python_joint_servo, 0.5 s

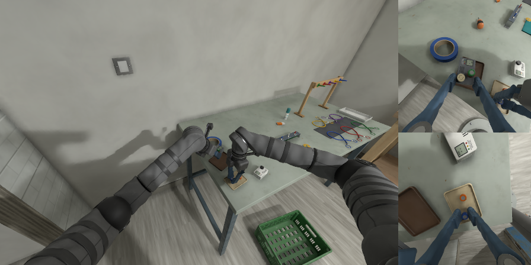R joints 59 50 -71 103 -145 108 95, 502 -266 26, 0 0 -100, -98 -18 0, 15. L joints 52 -5 -55 73 59 -83 32, 624 -202 92, 39 -48 -79, -77 -64 1, 43. Camera 105 -18 641, 78 -16 -60, -20 -98 0
right.servo_j([1.025, 0.873, -1.233, 1.803, -2.528, 1.888, 1.656])
right.gripper.move(0.015)
left.servo_j([0.915, -0.093, -0.963, 1.282, 1.034, -1.449, 0.564])
left.gripper.move(0.043)

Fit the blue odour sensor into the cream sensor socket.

right.servo_j([1.177, 0.824, -1.205, 1.724, -2.519, 2.059, 1.752])
right.gripper.move(0.000)
left.gripper.move(0.034)
